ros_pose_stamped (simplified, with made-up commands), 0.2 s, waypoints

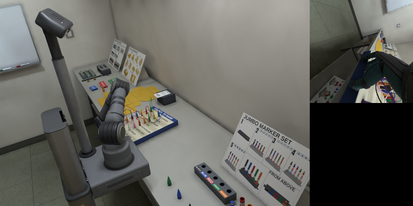R 129 473 24, 41 1 -91, -4 100 -1, 43, tips 14 5 103, 20 86 104, 5 36 63. Base. Camera -123 -1073 981, 32 84 -45, 90 -42 -14
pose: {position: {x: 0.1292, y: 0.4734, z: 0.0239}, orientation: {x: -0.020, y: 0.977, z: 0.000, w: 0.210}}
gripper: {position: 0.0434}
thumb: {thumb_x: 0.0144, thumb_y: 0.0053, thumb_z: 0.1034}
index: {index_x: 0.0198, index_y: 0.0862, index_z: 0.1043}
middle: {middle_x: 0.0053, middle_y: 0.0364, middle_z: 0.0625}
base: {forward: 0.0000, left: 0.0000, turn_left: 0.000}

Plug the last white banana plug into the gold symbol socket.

pose: {position: {x: 0.1276, y: 0.4704, z: 0.0262}, orientation: {x: -0.002, y: 0.975, z: -0.001, w: 0.224}}
gripper: {position: 0.0415}
thumb: {thumb_x: 0.0124, thumb_y: -0.0007, thumb_z: 0.1034}
index: {index_x: 0.0008, index_y: 0.0702, index_z: 0.1023}
middle: {middle_x: 0.0053, middle_y: 0.0367, middle_z: 0.0620}
